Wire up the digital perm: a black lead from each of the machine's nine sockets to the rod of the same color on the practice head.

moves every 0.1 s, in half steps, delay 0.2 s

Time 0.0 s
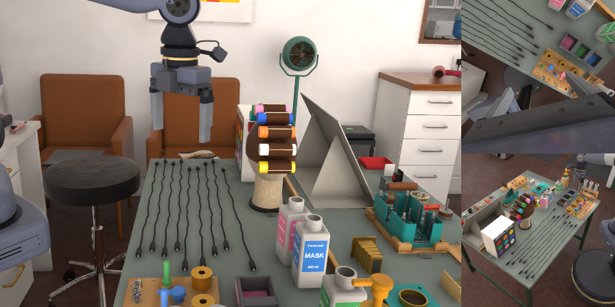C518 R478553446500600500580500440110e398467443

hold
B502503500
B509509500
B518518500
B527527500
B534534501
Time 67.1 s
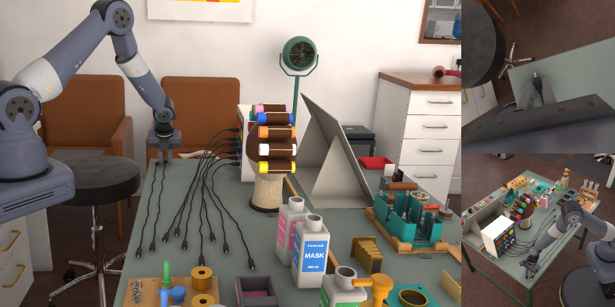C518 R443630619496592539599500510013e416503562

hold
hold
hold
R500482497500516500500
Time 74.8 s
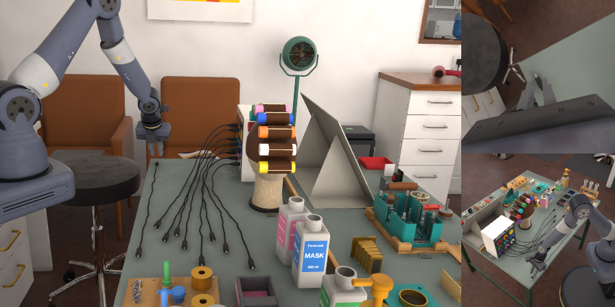C518 R436621612502592539600500493019e410494558

R500528497500486500500
R499514499500494500500
R499506499
hold
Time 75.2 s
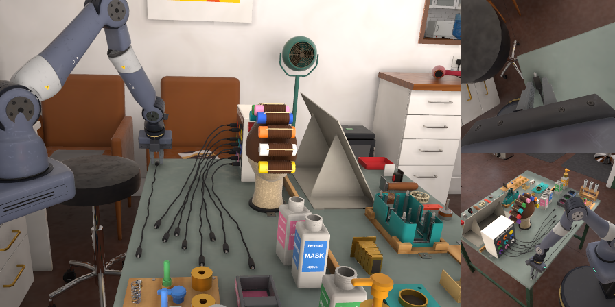C518 R436629612496592539600500509019e414499560

hold
R500498497500500500481
hold
hold
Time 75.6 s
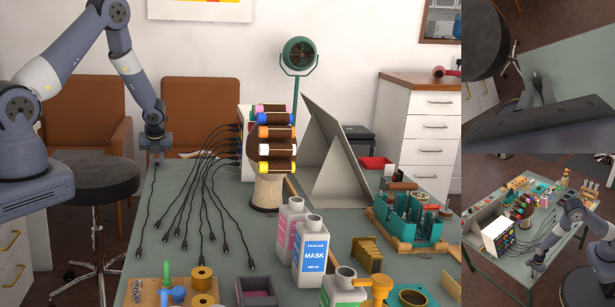C518 R436630612496592539600500510019e414500560

hold
hold
hold
R501480499500516500500
R506460497500532500500
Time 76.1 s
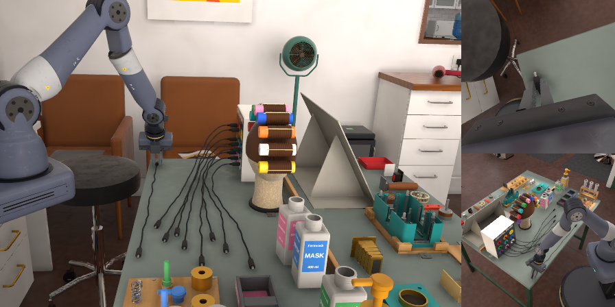C518 R436630612496592539600501510012e414500560

R517446491500538497500
R532440483500538500500
R548440474500538500500
R561444469500538500500
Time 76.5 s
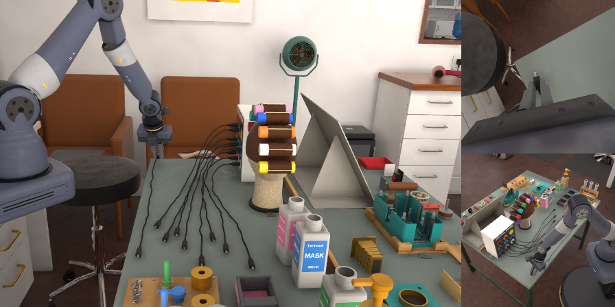C518 R440619610506592538599500484012e409492555

R566448468500538500500
R569448465500538500500
R569448465500538500500
R569448465500538500500
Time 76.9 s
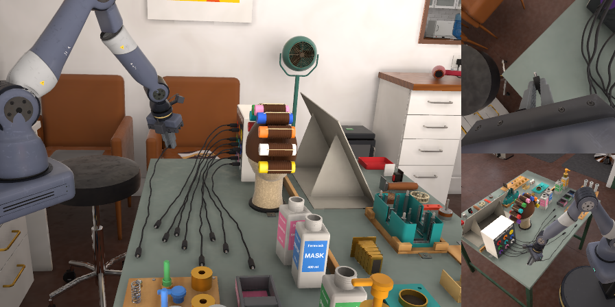C518 R456607603518592535589500454012e408486547

R569450465499538499500
R570454464499538499500
R573462464500540500500
R576470464500540500500
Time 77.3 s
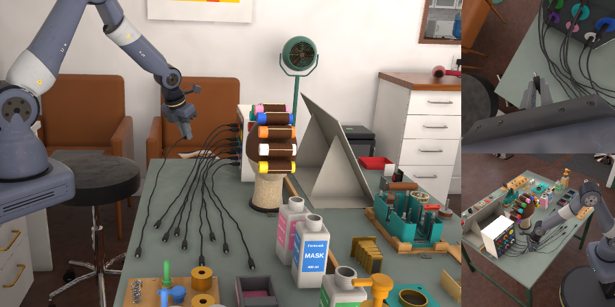C518 R469597596526592529575500434012e409483541

R576478464500538500500
R573484467500538500500
R568492473500538500500
R560498481499538499500
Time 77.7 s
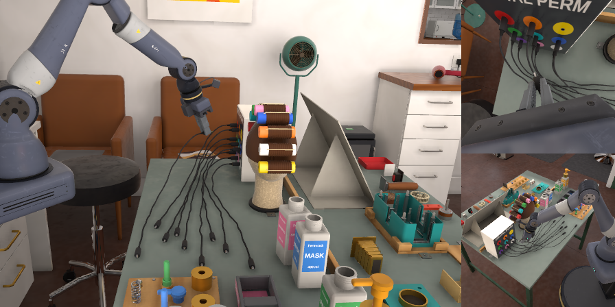C518 R488592588533592519550500413012e413484539

R549504490499538499500
R538506497501536499500
R520504499501522499500
R506500500
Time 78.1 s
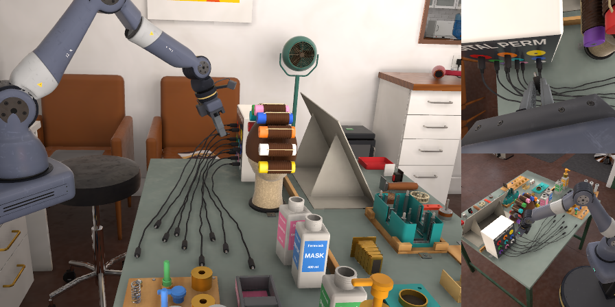C518 R497593587537592510527500404012e418489542

hold
R499498499500500500500
R501498499500504500500
R513498504500516500500
R524498506500526500500
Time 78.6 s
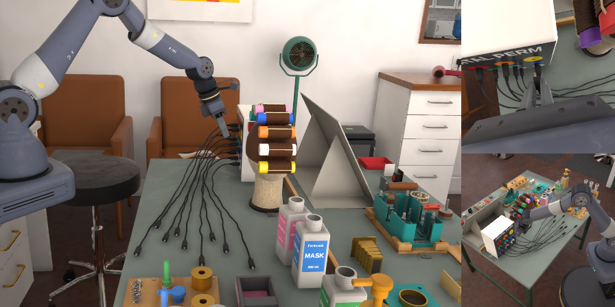C518 R498593587538592509524500403012e419490542

R526500504500520500500
R523498502
R520498499
R517498499
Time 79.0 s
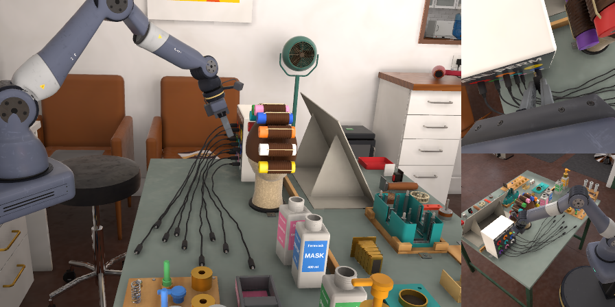C518 R504593588538592504510500401012e422494545

R517496499
R520496499
R524496500
R528496501
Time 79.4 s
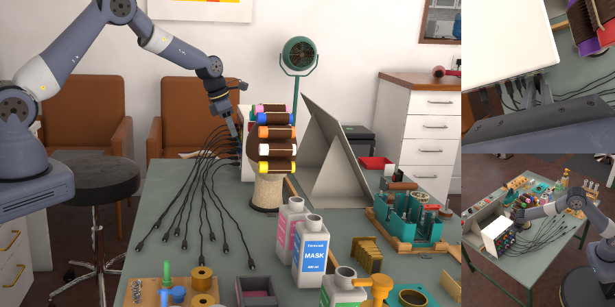C518 R506593588537593503510500401012e424496545

hold
R521496500
hold
hold
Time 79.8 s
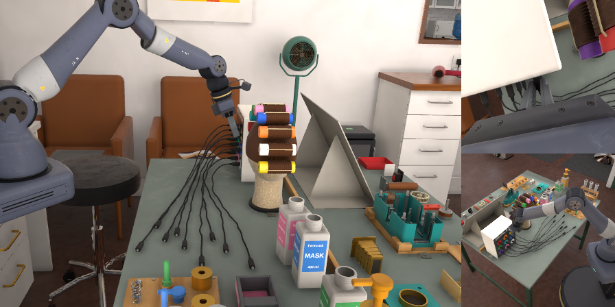C518 R507593588536593503510499401012e425497545

R508496500
R500498497501500493510
R497498497503500494507
hold
hold
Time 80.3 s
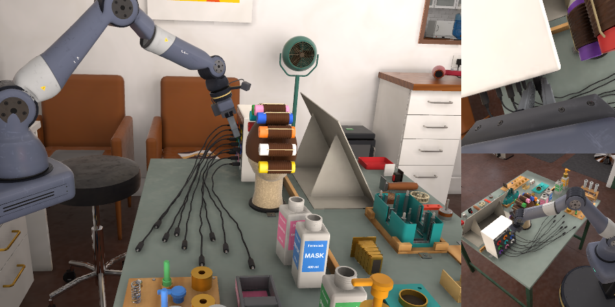C518 R507593588538592504510500400019e424496545

R497494500
R493478499
R484462494500502500500
R475462477500514500500
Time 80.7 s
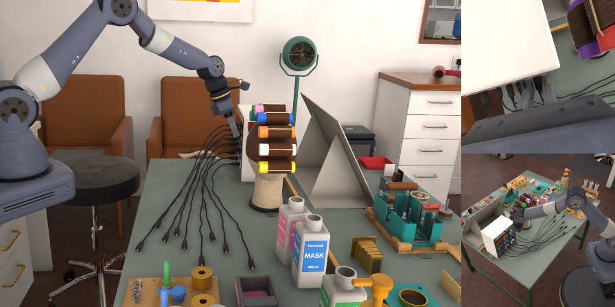C518 R506592588539592504510500401019e423495544

R469472456500526500500
R474488428499532501500
R483500406500532500500
R489508393500532500500
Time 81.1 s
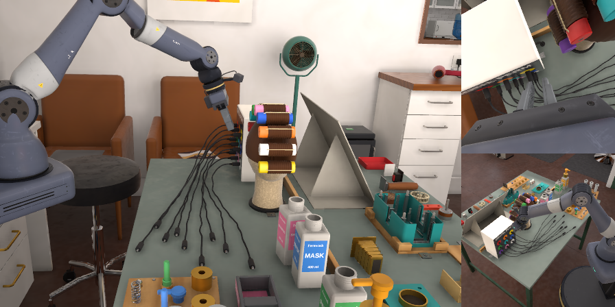C518 R501586579539592498494500400019e418488540

R489512393500532500500
R489518393500532500500
R489524396497532500500
R491530397497532500500
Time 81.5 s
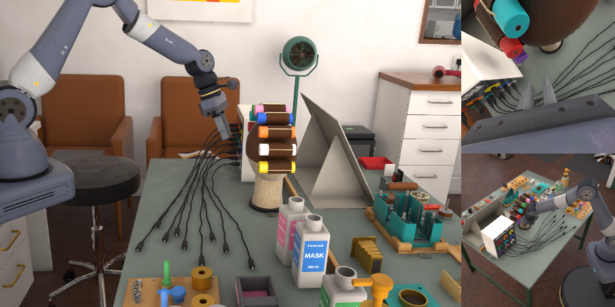C518 R499590553537592488468501405019e416484532

R489534399500532500500
R488536397500532500500
R489536399500532500500
R491538400500532500500
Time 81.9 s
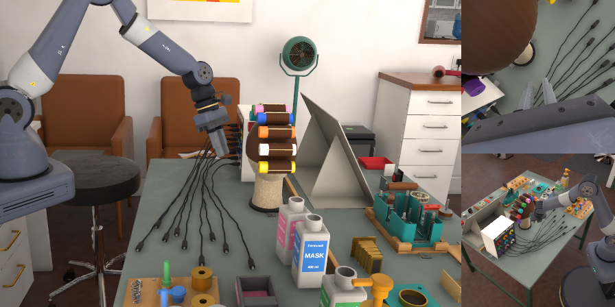C518 R497597531533592479446500416019e419484525

R489536399497532500500
R489536399497532500500
R491536400500532500500
R489536399500532500500
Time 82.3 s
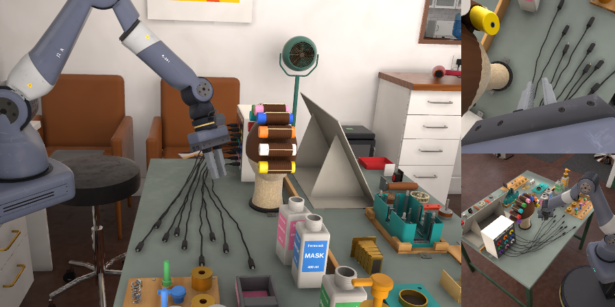C518 R495604512528592472430500429019e424486518

R489536401500532500500
R492538417499532499500
R492540434499532499500
R494542456500532500500
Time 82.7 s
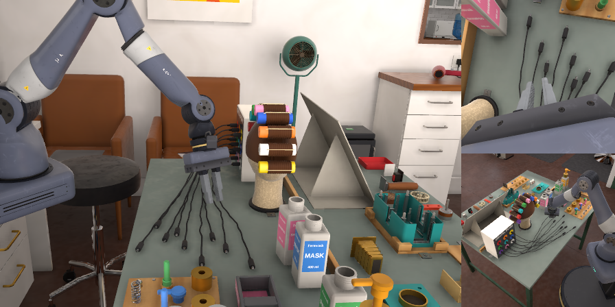C518 R493613492520592467415500448019e430491509

R497540476500530500500
R500524492499520499500
hold
R499498501500500500500
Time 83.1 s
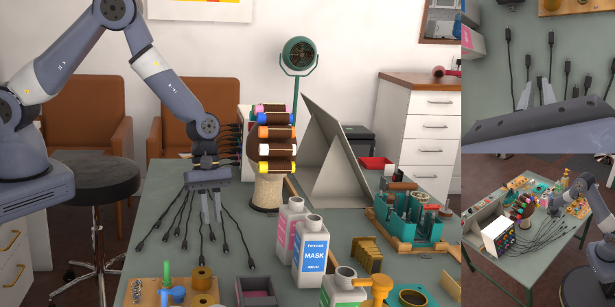C518 R493621485513592463406500467019e436497507

hold
hold
R497522500500516500500
R499542501500530500500
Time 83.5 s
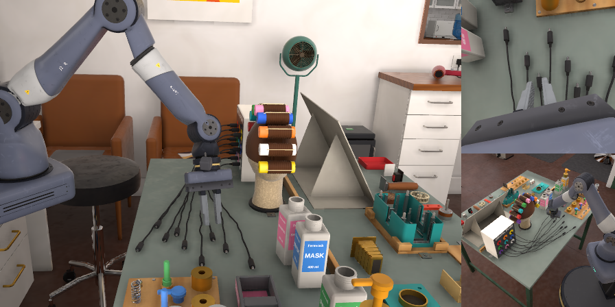C518 R493621485513592463406500467019e436497507

R499542501499524501500
R499528501499512499500
R497516500
R500506500
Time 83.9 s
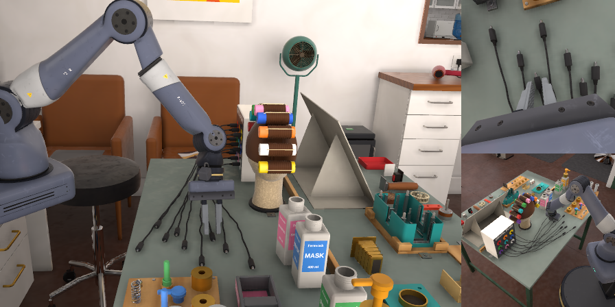C518 R493629486507592461402500482019e441504507

hold
hold
R499498499500500500481
hold
hold
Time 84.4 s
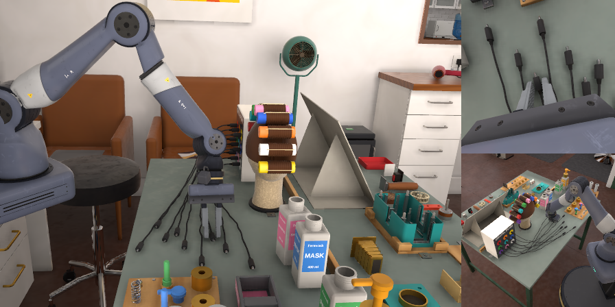C518 R493630486507592461402500483018e442505507

hold
hold
hold
R499478504500484500500
R498456511500470500500
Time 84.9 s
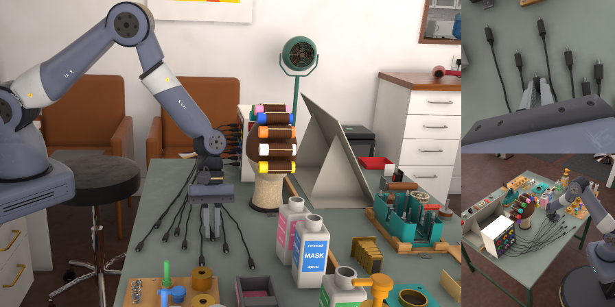C518 R493630486507592461402500483012e442505507

R500442533500464500500
R501442555501464501500
R502448578500464500500
R502456588500464500500
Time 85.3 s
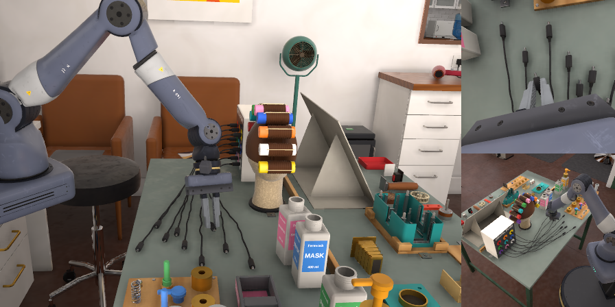C518 R493620491515592463407500462012e435496510

R503460592500464500500
R503460595501464501500
R503460595501464501500
R505460593500464500500
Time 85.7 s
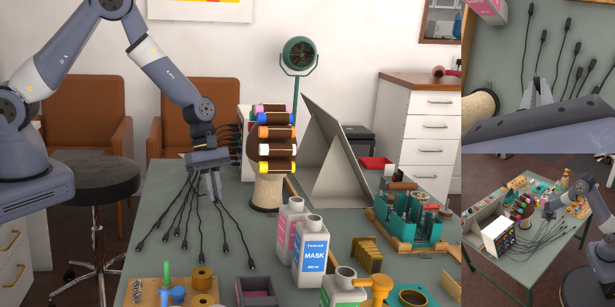C518 R494610512525592469423500436012e428489519

R505460593500464500500
R503460592500464500500
R503460592501464501500
R503460592501464501500
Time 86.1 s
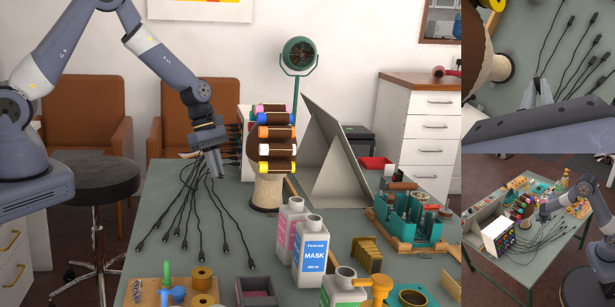C518 R495602530531592476440499420012e421486526

R503460592500464500500
R506462589501464499500
R511468580501464499500
R519476566500464500500
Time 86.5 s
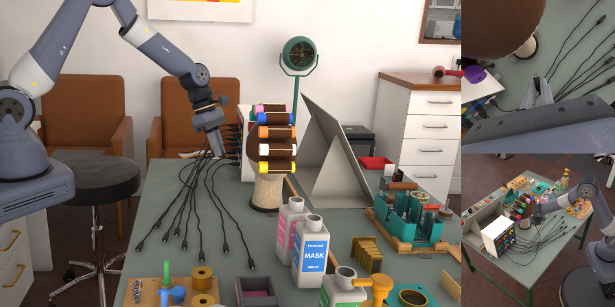C518 R496593553537592486467499406012e416484532

R528490544501464501500
R532500524501466501500
R522504506501480499500
R508502500
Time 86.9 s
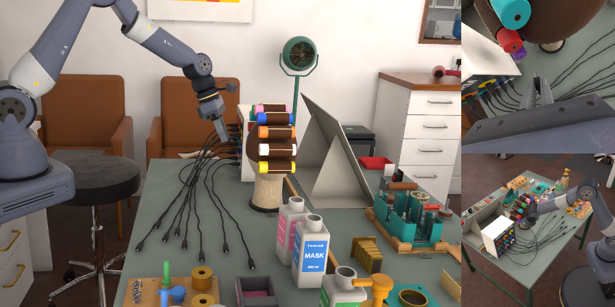C518 R501590563539592497493499400012e418486533

hold
R499498499500500500500
hold
R501498499500498500500
R514496496500484500500
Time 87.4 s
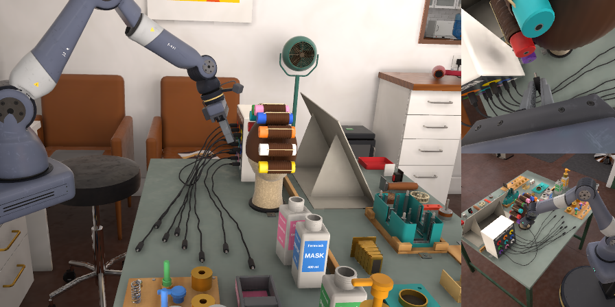C518 R502591563539592498496500400012e419486533

R527496494500472500500
R529498494501480501500
R524500497
R517500502500498500500
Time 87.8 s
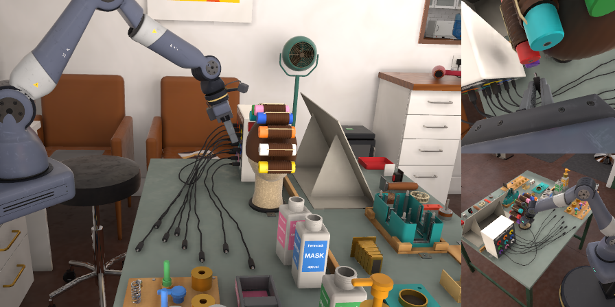C518 R507590563539592504510500400012e421487531

R517498502
R518498500
R520498502
R523498502
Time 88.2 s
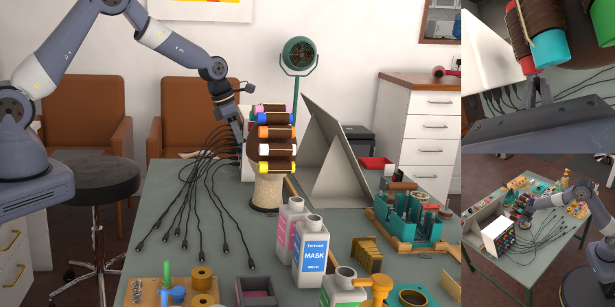C518 R510590563538593504511500401012e424489532

R524498500
R523498502
R523498502
hold
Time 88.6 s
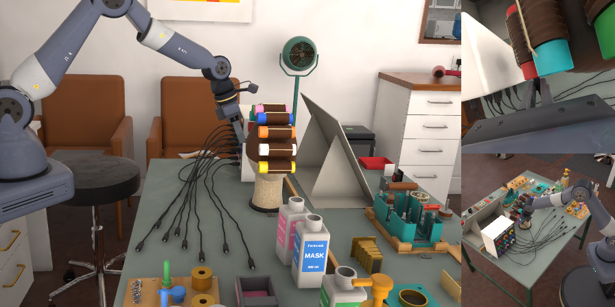C518 R511590563536593503511499401012e425491532

hold
R510498501
R500498500501500493510
R499498499501500496507
hold
R497498497
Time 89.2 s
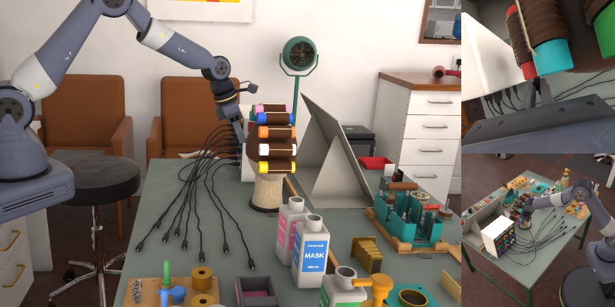C518 R511590563538592504511500401022e424490532

R496496499
R490480499
R481464497499504499500
R460466491499516499500
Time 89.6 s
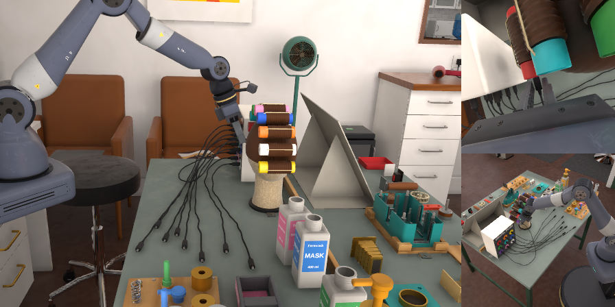C518 R511590563538592504511500401019e423489532

R442480480500530500500
R446500449500536500500
R463516418500538500500
R482528400500538500500
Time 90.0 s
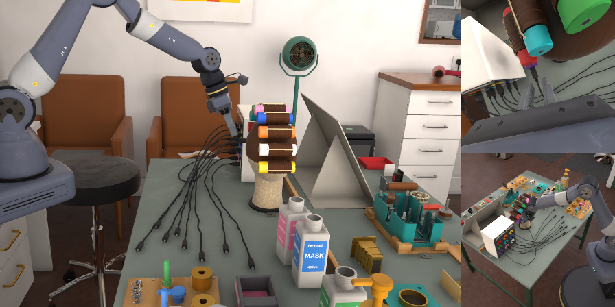C518 R502584560539592498496499400019e415482530

R495534395500538500500
R502538394500538500500
R503538395500538500500
R502538394500538500500
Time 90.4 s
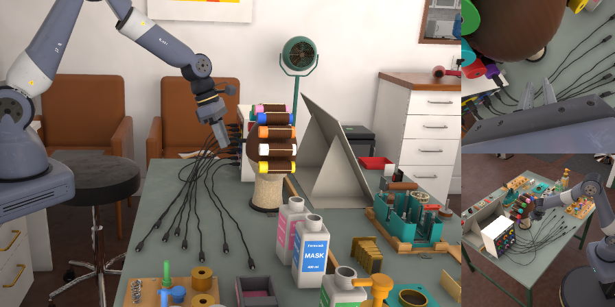C518 R499592536537592486465500407019e417482524

R500536395500536500500
R500536395497536500500
R502538394497538500500
R503536395500538500500
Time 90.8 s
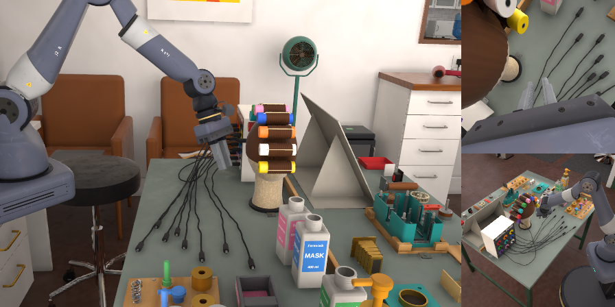C518 R500600513531592476440500420019e423485516

R502536397500536500500
R503536395499538499500
R502536399499538499500
R501538409499538499500
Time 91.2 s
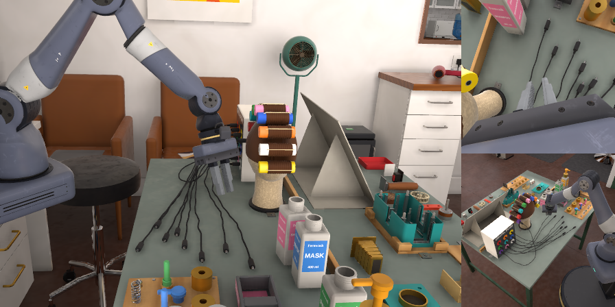C518 R500608493524592470422499437019e430491508

R501540428500536500500
R502542453500536500500
R500540476499534499500
R500524492499522499500
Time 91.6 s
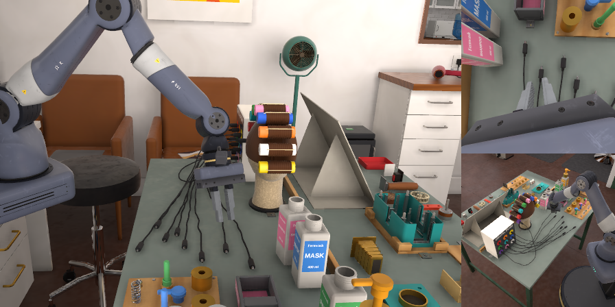C518 R501616475515592464408500461019e438500500

hold
hold
R497498500
R497502500500502500500
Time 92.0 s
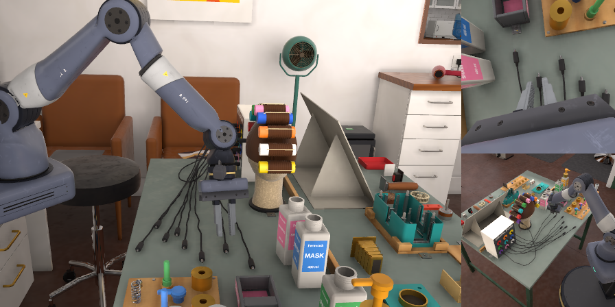C518 R501621473510592462403500474019e440503500

R500520500500516500500
R500538500500528500500
R499540501500524500500
R497530500500514500500
